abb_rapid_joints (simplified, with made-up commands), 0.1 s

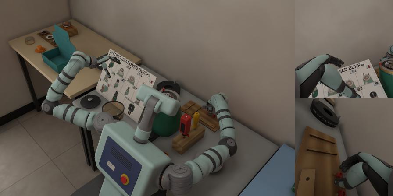R joints 106 34 -57 63 96 -75 25, 730 11 27, 1 0 -100, 70 71 0, 25, tips 13 20 104, 20 58 106, 6 58 106. L joints -48 67 126 120 151 -83 59, 331 398 332, 42 -45 -78, -91 -21 -37, 81, tips 13 10 103, 18 -89 104, 3 -89 105. Torso joints 49. Base. Camera -394 -603 1193, 53 54 -66, 72 -69 1
T_ROB_R: MoveAbsJ [105.9,33.9,-57.5,62.9,96.3,-74.6,25.4], v10, fine, tool0;
T_ROB_R: g_MoveTo 25.5;
T_ROB_R: Set_thumb [12.7,20.3,104.5];
T_ROB_R: Set_index [20.1,58.4,105.6];
T_ROB_R: Set_middle [5.6,58.3,105.7];
T_ROB_L: MoveAbsJ [-47.9,66.7,126.4,120.2,151.5,-82.7,59.3], v10, fine, tool0;
T_ROB_L: g_MoveTo 80.6;
T_ROB_L: Set_thumb [12.7,10.3,103.3];
T_ROB_L: Set_index [17.8,-89.0,104.3];
T_ROB_L: Set_middle [3.4,-89.5,105.3];
Set_torso [49.3];
Set_base [0.0,0.0,0.0];

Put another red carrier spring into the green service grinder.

T_ROB_R: MoveAbsJ [105.7,33.8,-57.5,62.9,96.0,-74.3,25.3], v40, fine, tool0;
T_ROB_R: g_MoveTo 25.4;
T_ROB_R: Set_thumb [12.9,20.2,104.5];
T_ROB_R: Set_index [20.1,58.8,105.6];
T_ROB_R: Set_middle [5.5,58.4,105.7];
T_ROB_L: Set_thumb [12.7,10.2,103.3];
Set_base [-0.1,0.0,0.0];
